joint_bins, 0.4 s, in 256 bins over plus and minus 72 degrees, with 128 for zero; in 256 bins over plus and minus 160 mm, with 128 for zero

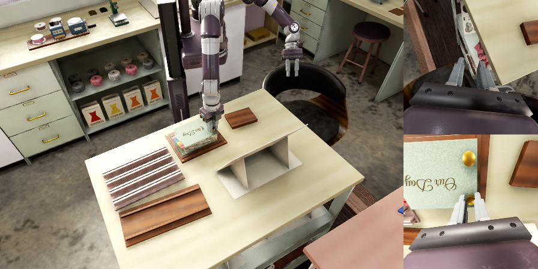R joints 102 30 28 89 0 32 -40, -25 -589 80, 0 0 -100, 89 46 0, 19. L joints -42 60 17 50 -124 -42 -98, 435 -323 105, -11 -66 -74, -99 17 -1, 30. Torso joints 781. Base. Camera -157 -1487 1011, 6 68 -73, 99 -15 -6

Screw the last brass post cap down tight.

128 129 128 127 127 129 213 26 128 128 128 128 128 128 128 82 128 128 128 128
